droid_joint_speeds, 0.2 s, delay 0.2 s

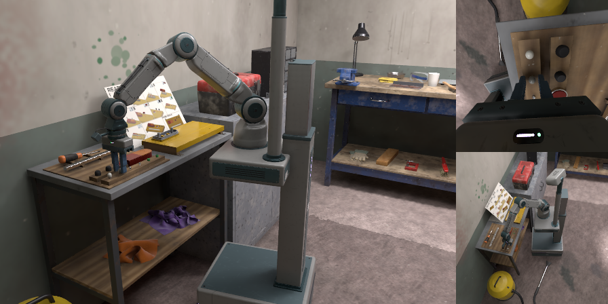R joints -35 43 21 89 -18 51 -16, 438 426 891, 0 0 -100, 98 -21 0, 26. Torso joints 504. Base. Camera -361 1606 1433, 29 -90 -33, -95 -31 0

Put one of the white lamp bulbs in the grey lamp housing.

[0.00, 0.00, 0.00, 0.00, 0.00, 0.01, 0.00, 1.00, 0.000, 0.000, 0.000, 0.00]
